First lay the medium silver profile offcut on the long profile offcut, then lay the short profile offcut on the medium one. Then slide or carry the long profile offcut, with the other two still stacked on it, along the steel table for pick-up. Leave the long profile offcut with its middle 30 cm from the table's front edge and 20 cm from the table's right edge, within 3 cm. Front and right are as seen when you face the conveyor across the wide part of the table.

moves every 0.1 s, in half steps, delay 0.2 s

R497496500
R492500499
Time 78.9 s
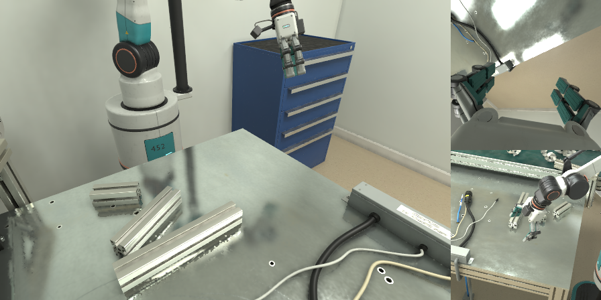C532 R551552432525591467518529594120e430449489

R483502493
R470508482498496501500
R456514472495492503500
R442520465491488508500
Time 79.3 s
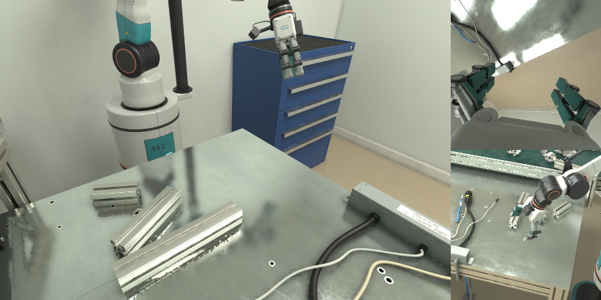C532 R549553431525591467517529594120e429449489

R431524458488482514500
R426526454485478517500
R426526454485476520500
R426526454486476522500
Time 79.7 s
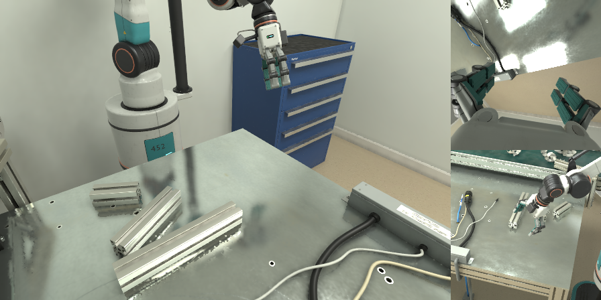C532 R536558422522590463504537593120e425449490

R425526452487476524500
R424526453487478524500
R425526455488478525500
R426526454491478526500
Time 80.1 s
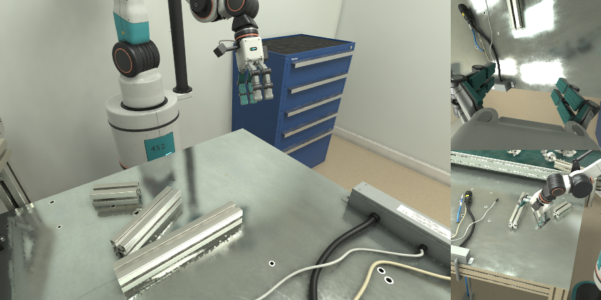C532 R520565411515589457479545587120e423449490

R426524454491478526500
R428524455492478527500
R428526455494478526500
R428526453497480527500
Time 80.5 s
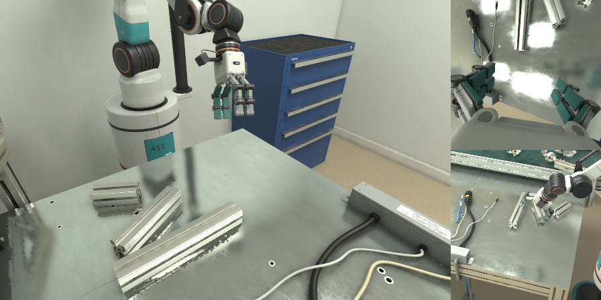C532 R504571401507588453456545578120e424449489

R426526454498480528500
R428526455498480528500
R429526457499480527492
R430528456504478527500
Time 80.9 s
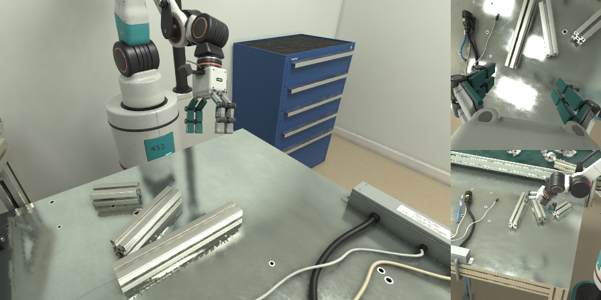C532 R488578391497587451435535567120e427449484

R431530453505478528483
R434534454507480527500
R438538456508480526490
R446540457507482524500
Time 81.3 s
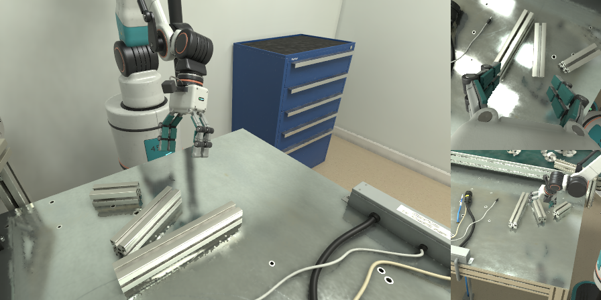C532 R473585380488587452419519555103e431451476

R454540462507486520490
R466538468505492514500
R477532477503496508500
R488520486
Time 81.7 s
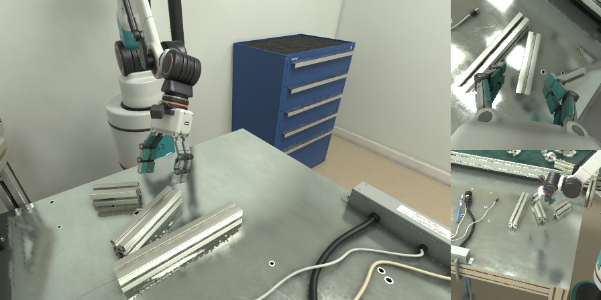C532 R462594371480587454410502544086e437455463

R495510493
R496502498
hold
R498498501
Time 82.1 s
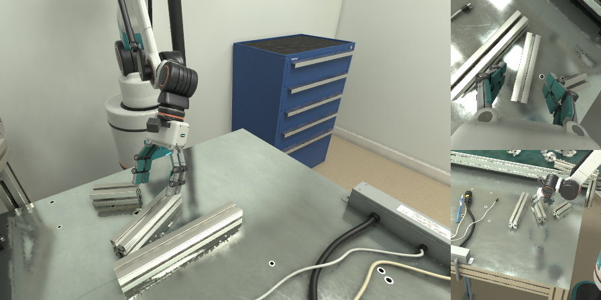C532 R460599368478587455410500543086e439458456

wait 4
R498496501
hold
hold
hold
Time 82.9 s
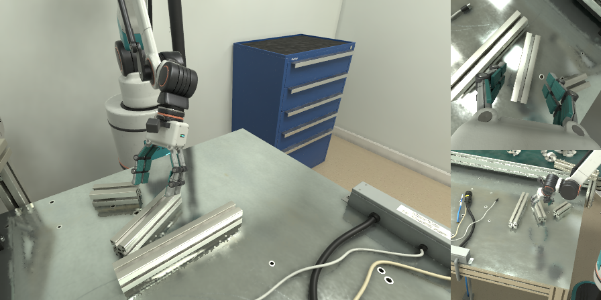C532 R460599368478587455410500543086e439458456

R496504498
R495514493
R491530484
R488542476500502500500
R487546475
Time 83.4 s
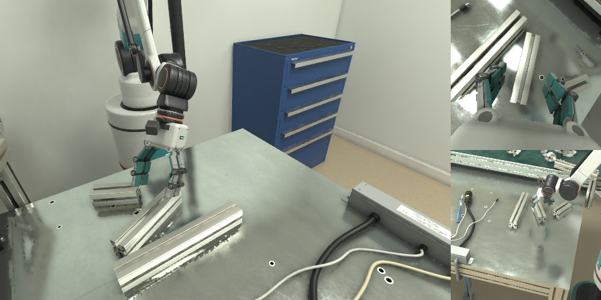C532 R459600367478587455410500543086e440459454

R487544478500500500489
R489536481
R492528486500500500478
R493516493
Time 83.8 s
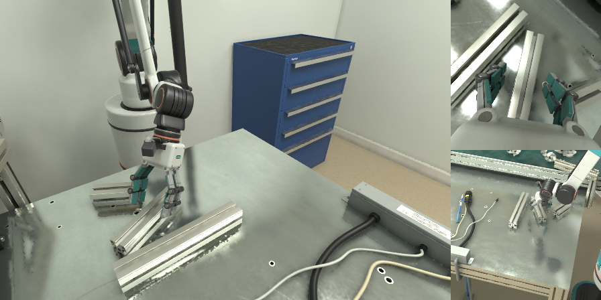C532 R457611362478586455410500544086e444466442

R495506496500502500465
R497502500
hold
R500500500
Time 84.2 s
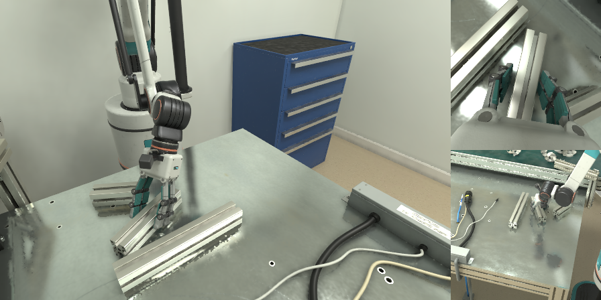C532 R455615359478586455410500544053e445469437

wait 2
R500490500
R500476500
R498454501500506500500
R503434500500516500500
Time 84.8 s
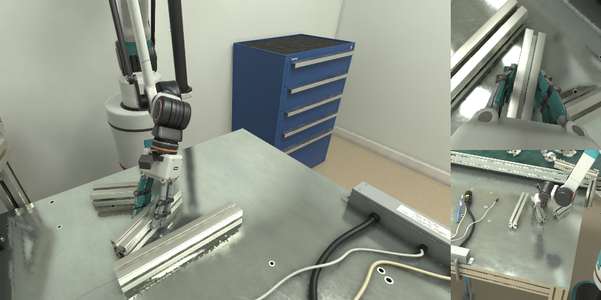C532 R455615359478586455411500545045e445469438

R516422489499526498500
R532422476497532500500
R552446459498534501500
R567474449500534500500
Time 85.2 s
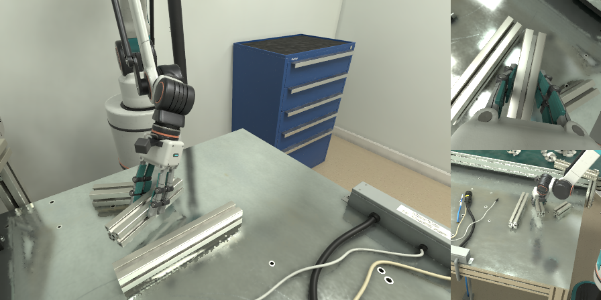C532 R457602358473587459417500555045e442462447

R564494448500530500500
R554504458498526501500
R542508469497516500500
R530510477499508498500
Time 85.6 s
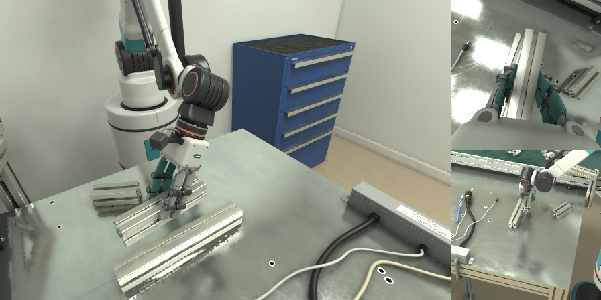C532 R470596348463587468434499575045e448467443

R515506487
R507502495
hold
hold
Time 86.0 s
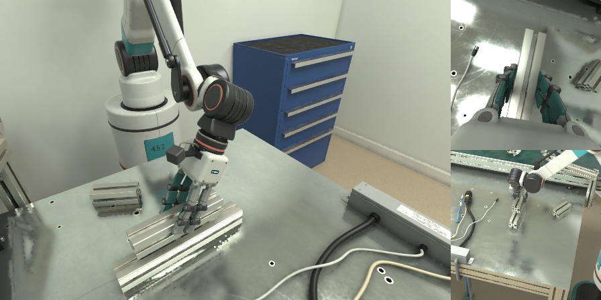C532 R477598342460587470440500580045e454472437

hold
R498500501
R498506501
R497512502
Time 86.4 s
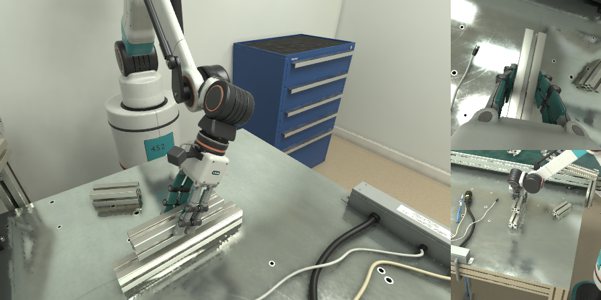C532 R478599342460587470440500580045e454472437

R498516504
R500514503
R498510501
R498506501
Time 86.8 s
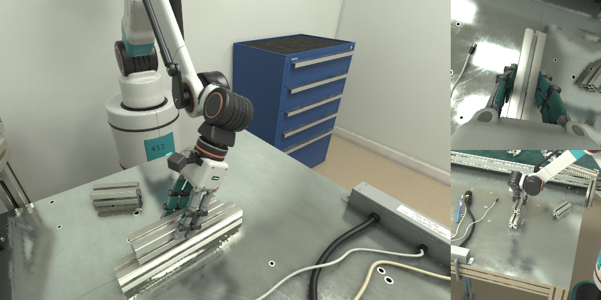C532 R477603342460587470440500580045e455474436

R498502501500502500540
R498500501500500500540
R498500501500500500540
R498500501500500500540
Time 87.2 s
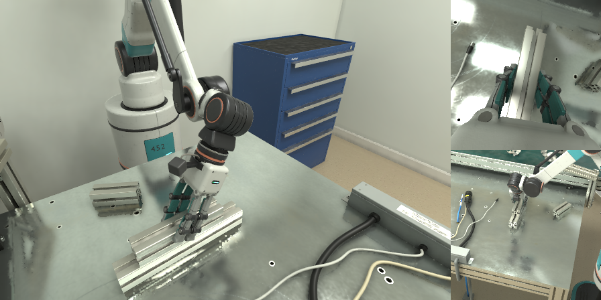C532 R477604342460587470441500580045e455475435

R500498500500500500528
hold
R500498503
hold
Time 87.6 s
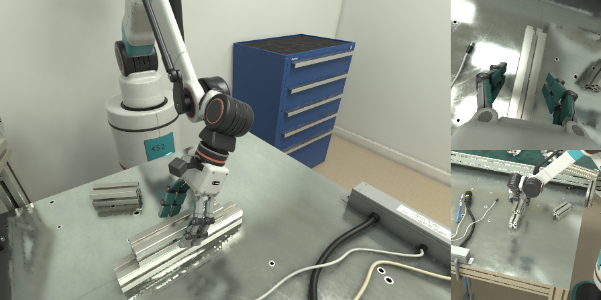C532 R477605342460586470441500580086e456476434

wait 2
R498486501
R498472501
R495454503500504500500
R486440512500508500500
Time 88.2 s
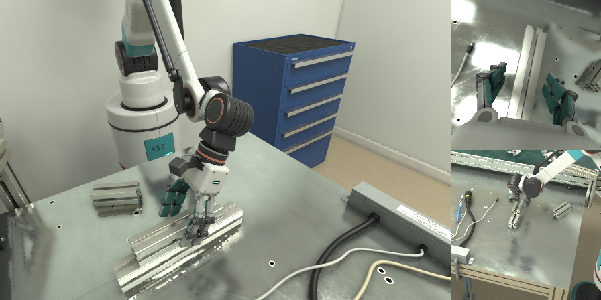C532 R478604342460586470441500580086e455475435

R465446534500514497500
R444462556500522497500
R432484567500526500500
R428502572500526500500
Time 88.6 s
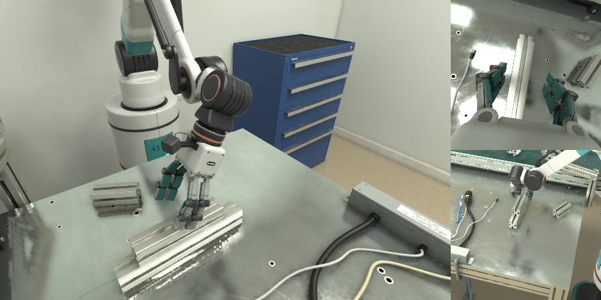C532 R474593346459587473446500584086e451469441

R426512576502526499500
R426512576502526499500
R425512574500526500500
R428512572500526500500
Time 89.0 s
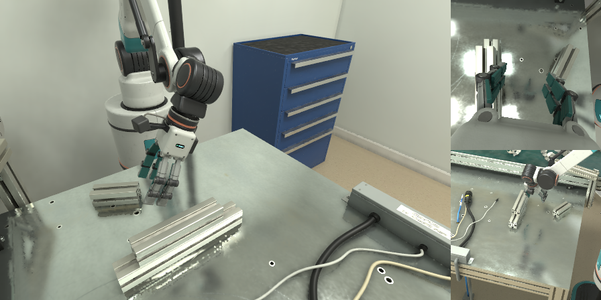C532 R458593361455587482463501593086e444463448

R435512565503524500500
R444514553503520500500
R456516538501514502500
R468516524501508502500
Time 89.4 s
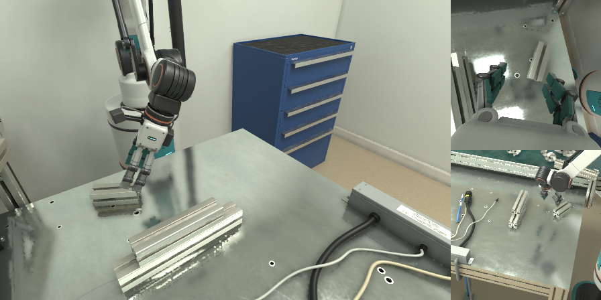C532 R443596376453588490481501598086e438459452

R481512511
R491506504
R497502502500500500500
hold
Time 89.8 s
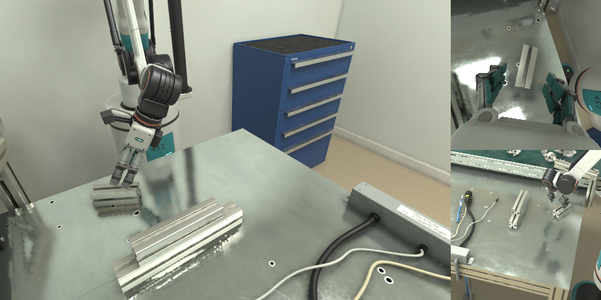C532 R435599382452588494488500599086e437459451

hold
R496504501
R490514500
R483528500
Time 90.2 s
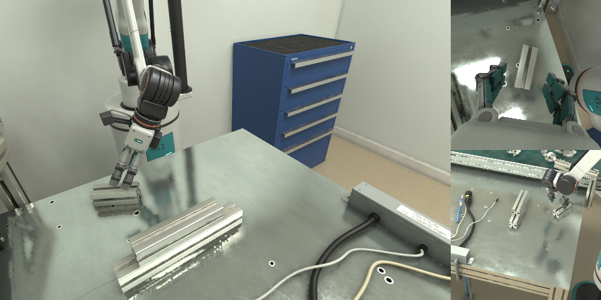C532 R435600382452588494488500599086e437460451

R476540500
R473544499
R474542498500500500489
R480534499
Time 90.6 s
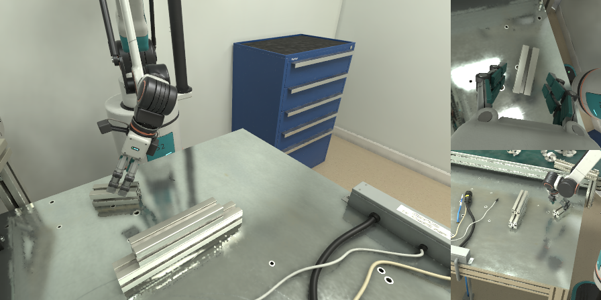C532 R432606382452588494488500599086e438463445

R483526500500500500480
R488514501
R494506502500500500464
R497502502
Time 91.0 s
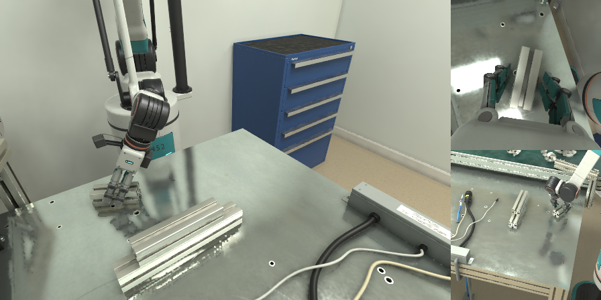C532 R427614381452587494488500599072e438468436

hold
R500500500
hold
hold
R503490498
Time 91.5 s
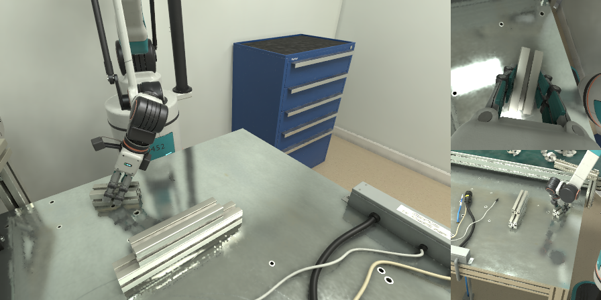C532 R426616381452587494488500599045e438469435

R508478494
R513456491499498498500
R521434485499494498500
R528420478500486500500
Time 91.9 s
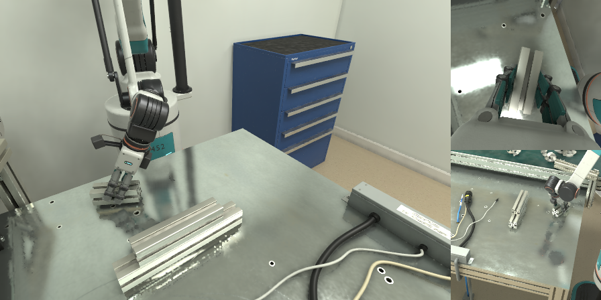C532 R427613380452588494488500599045e438467437

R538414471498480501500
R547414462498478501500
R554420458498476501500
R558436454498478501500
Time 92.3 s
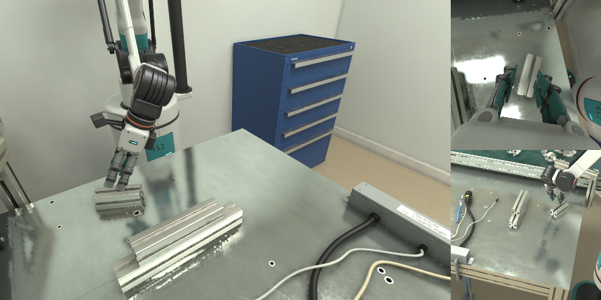C532 R434598375453588490479500598045e435459450

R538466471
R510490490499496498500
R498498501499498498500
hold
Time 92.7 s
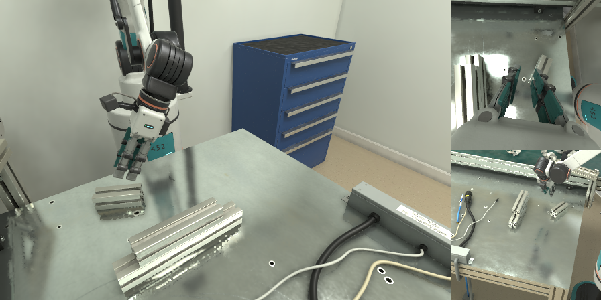C532 R445585367454587484466499594030e435457457

hold
R497504507500502500540
R493512515500504500540
R486526525500510500540
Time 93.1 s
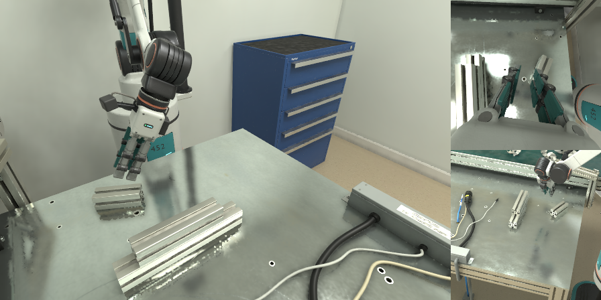C532 R445585367455588483465500594030e435456457

R481536535500516500540
R480542541500520500521
R480542541500520500500
R481534533500516500500
